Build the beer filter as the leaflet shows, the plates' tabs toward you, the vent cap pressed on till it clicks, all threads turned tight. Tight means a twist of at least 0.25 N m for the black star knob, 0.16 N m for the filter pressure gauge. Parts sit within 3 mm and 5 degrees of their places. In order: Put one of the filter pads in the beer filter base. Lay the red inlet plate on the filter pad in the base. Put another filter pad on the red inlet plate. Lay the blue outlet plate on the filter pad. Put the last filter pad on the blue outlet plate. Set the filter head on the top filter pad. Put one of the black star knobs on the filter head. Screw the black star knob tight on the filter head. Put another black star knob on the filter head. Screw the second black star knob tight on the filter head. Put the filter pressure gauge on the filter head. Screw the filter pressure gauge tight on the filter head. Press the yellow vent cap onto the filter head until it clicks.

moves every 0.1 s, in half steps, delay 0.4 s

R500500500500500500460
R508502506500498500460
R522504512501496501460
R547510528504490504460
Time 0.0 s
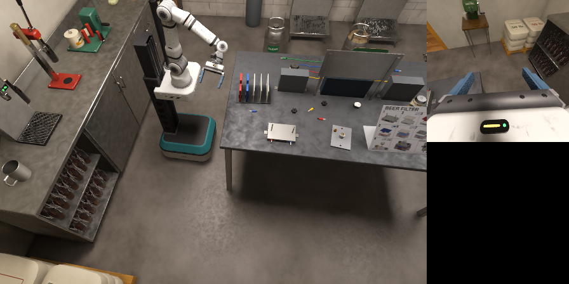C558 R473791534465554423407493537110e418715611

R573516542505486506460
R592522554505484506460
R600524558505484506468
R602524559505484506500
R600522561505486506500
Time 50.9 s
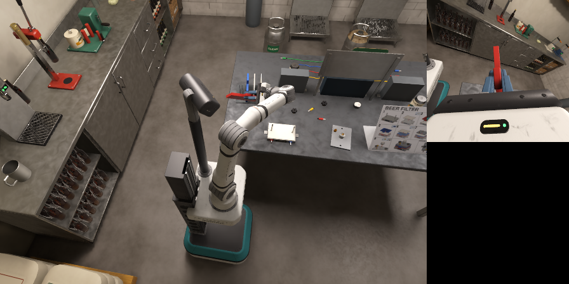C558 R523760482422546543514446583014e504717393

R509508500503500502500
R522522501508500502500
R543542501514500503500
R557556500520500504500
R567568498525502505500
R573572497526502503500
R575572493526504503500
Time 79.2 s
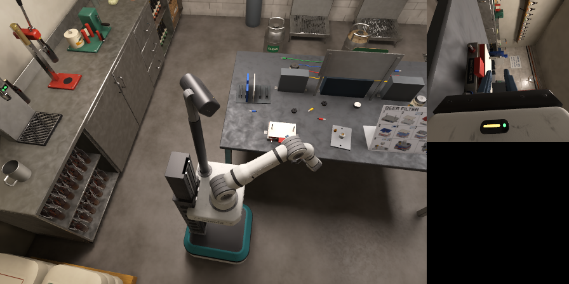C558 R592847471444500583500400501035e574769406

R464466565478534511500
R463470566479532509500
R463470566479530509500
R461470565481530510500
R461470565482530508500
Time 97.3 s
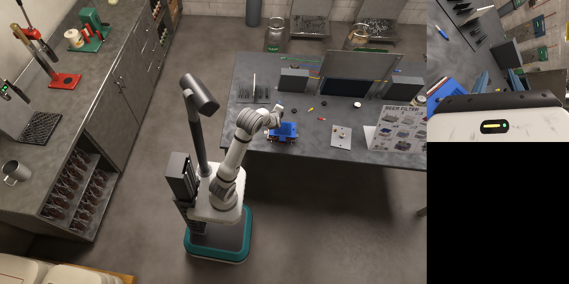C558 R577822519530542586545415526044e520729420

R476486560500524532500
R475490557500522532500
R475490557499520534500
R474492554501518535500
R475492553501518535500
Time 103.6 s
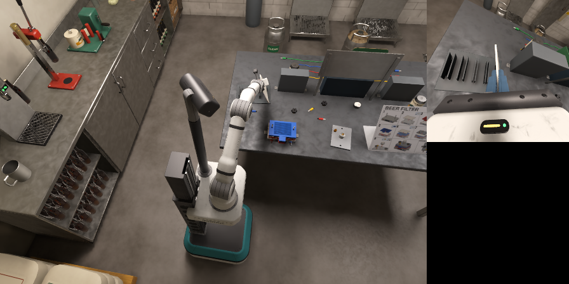C558 R563827566529562573589454504003e516747447

R532502426504476468500
R530502425507474472500
R530504425507474474500
R533504424506474476500
R530502425507474479500
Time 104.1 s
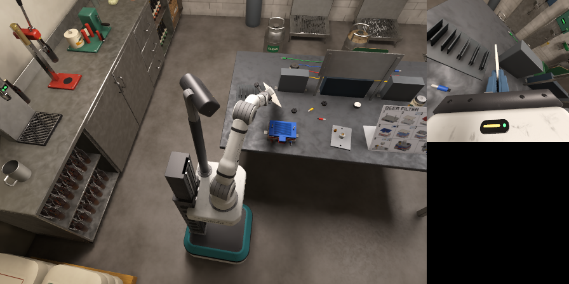C558 R571828547531551580569430518003e520739437

R530502425509474480500
R530504425510474483500
R530502425513472484500
R528502424514472487500
R528504421514472487500
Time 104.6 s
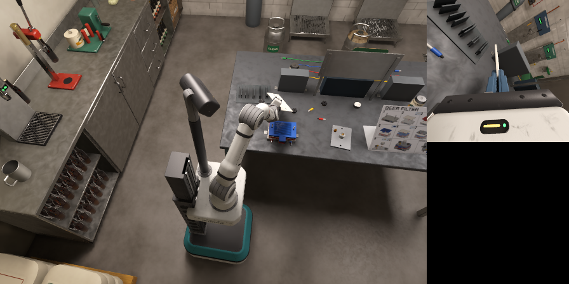C558 R578829528521540589548416526003e528736428

R527504423514474487500
R528502424517472489500
R528500424517472489500
R529502422519470490500
R526502421519470490500
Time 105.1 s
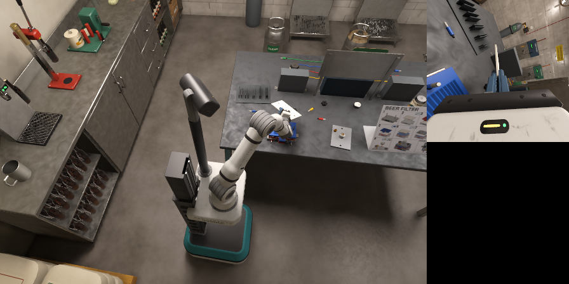C558 R585829509503527596530408525003e540739419

R525502422519468490500
R525500422519466490500
R524500424519466490500
R524502424519466490500
R522504428517466489500
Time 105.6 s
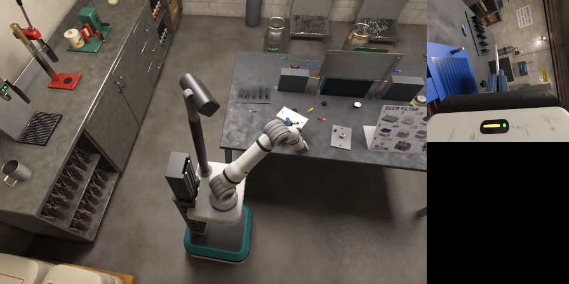C558 R592830490480513597516403516003e556747410

R519504433516466488500
R516502447512472491500
R511502460508478493500
R507500474505486496500
R503500486504492497500
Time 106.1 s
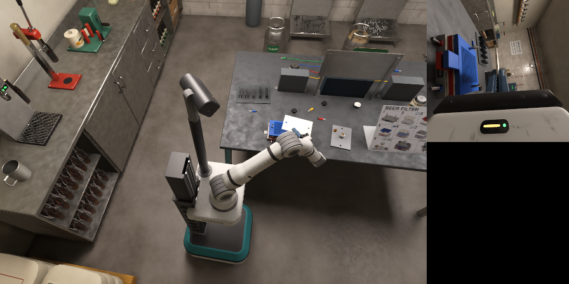C558 R598830471453502588504400504003e569759403

hold
R498500499
hold
hold
hold
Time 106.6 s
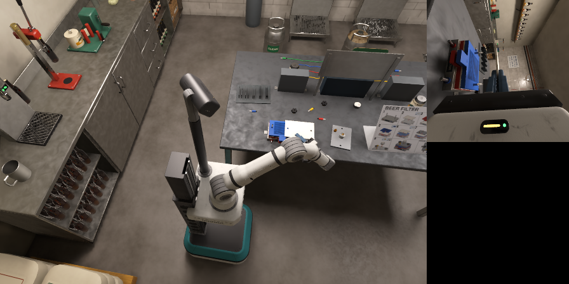C558 R600831465443500582500400500003e572763401

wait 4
R492504510
R481508522
R463518541
R451524555
R442530564
R441532566
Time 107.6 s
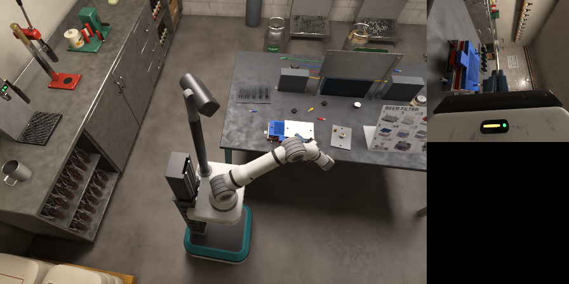C558 R598832466443500582500400500003e572763402

R447538558
R459542546
R477540526
R491534509
R500524500
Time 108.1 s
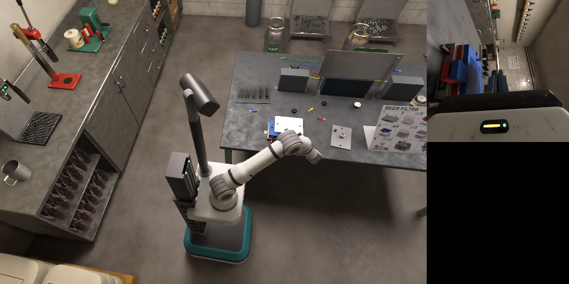C558 R585839481443500582500400500003e569764413

R501518498
R500512500
R500506500
hold
hold
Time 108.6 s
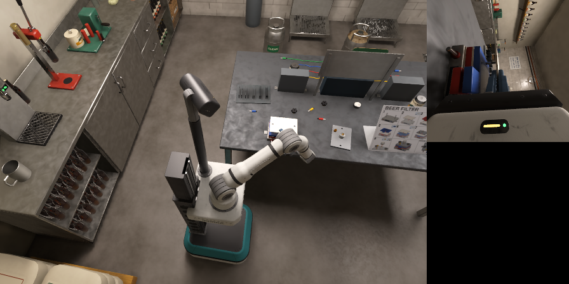C558 R582847485443500582500400500003e570769416

R500504500
R500508500
R498508499
R498506499500500500510
R498504499500500500506
hold
